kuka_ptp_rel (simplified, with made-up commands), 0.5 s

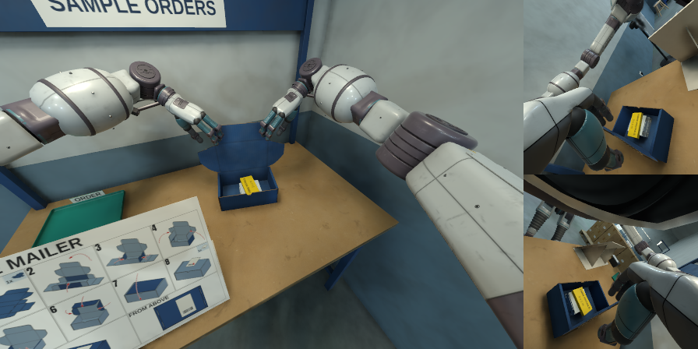R joints 114 15 -71 41 127 -103 -112, 859 -11 248, 3 37 -93, -78 59 22, 64, tips 21 16 153, 30 100 155, 5 100 155. L joints 115 51 -80 77 135 -78 -95, 795 237 251, 21 -31 -93, 40 89 -21, 64, tips 21 -16 153, 30 -101 155, 6 -101 155. Torso joints 425. Base. Head 3 40. Camera 224 4 567, 77 4 -64, 5 -100 0

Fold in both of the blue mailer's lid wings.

R: PTP_REL {A1 -0.03, A2 0.20, A3 0.07, A4 0.43, A5 0.01, A6 0.11, A7 0.19}
R: SET_middle({middle_x 1.1, middle_y 0.2, middle_z 0.0})
L: PTP_REL {A1 0.05, A2 -0.02, A3 0.04, A4 0.11, A5 -0.05, A6 0.06, A7 0.13}
L: GRIP(64.6)
